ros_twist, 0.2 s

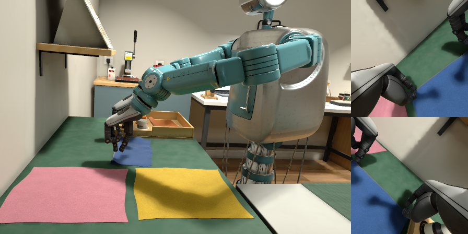R 618 32 846, -1 4 -100, 100 -7 -2, 0, tips 15 36 124, 17 58 126, 6 44 73. L 641 222 845, -1 -3 -100, -100 7 1, 0, tips 14 -37 124, 18 -54 126, 6 -43 72. Base. Camera 675 1000 1131, -25 -94 -22, -97 23 9

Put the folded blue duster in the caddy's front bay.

right_twist: {linear: {x: 0.001, y: -0.003, z: -0.022}, angular: {x: 0.03, y: 0.05, z: -0.08}}
right_gripper: {position: 0.007}
right_thumb: {thumb_x: 0.001, thumb_y: -0.012, thumb_z: 0.000}
right_index: {index_x: -0.005, index_y: 0.008, index_z: -0.003}
right_middle: {middle_x: 0.000, middle_y: 0.000, middle_z: 0.000}
left_twist: {linear: {x: 0.009, y: 0.001, z: -0.018}, angular: {x: -0.01, y: 0.02, z: -0.04}}
left_gripper: {position: 0.002}
left_thumb: {thumb_x: -0.002, thumb_y: 0.009, thumb_z: 0.004}
left_index: {index_x: -0.008, index_y: -0.009, index_z: 0.001}
left_middle: {middle_x: 0.000, middle_y: 0.000, middle_z: 0.000}
cmd_vel: {linear: {x: 0.000, y: 0.000}, angular: {z: 0.00}}
